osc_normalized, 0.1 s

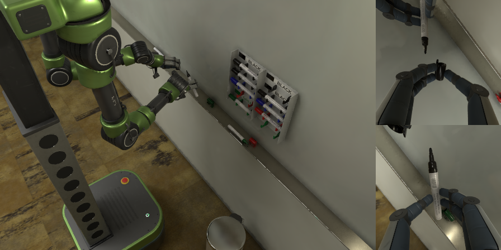R 562 12 78, 82 26 -50, 56 -54 63, 11, tips 0 -18 145, 12 10 147, -12 10 147. L 551 134 132, 86 -22 -46, -20 69 -70, 13, tips 0 19 144, 12 -10 146, -12 -11 147. Base. Camera -117 -976 1153, 36 56 -75, 83 -56 -2

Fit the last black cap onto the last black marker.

[0.009, -0.012, 0.004, 0.200, -0.042, 0.018, 1.00, 0.000, 0.000, 0.000, 0.000, 0.000, 0.000, 0.000, 0.000, 0.000, 0.007, -0.088, 0.052, 0.126, -0.129, -0.129, 1.00, 0.000, 0.000, 0.000, 0.000, 0.000, 0.000, 0.000, 0.000, 0.000, 0.000, 0.000, 0.000]
